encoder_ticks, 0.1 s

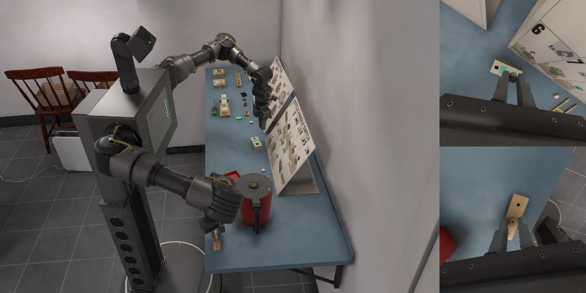R joints 79 16 -126 119 -59 -27 54, 340 -151 32, 0 0 -100, -71 -70 0, 20. L joints 95 63 -122 95 -62 0 -23, 459 503 122, 0 0 -100, 58 -82 0, 16. Torso joints 830. Base. Camera 623 -1080 1219, -19 77 -61, 98 19 -7
2951,2227,614,3399,1373,1742,2666,20,3129,2761,658,3130,1341,2046,1785,16,830,0,0,2048

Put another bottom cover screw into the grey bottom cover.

2929,2233,628,3383,1365,1733,2648,20,3128,2761,658,3128,1342,2046,1784,9,831,0,0,2048
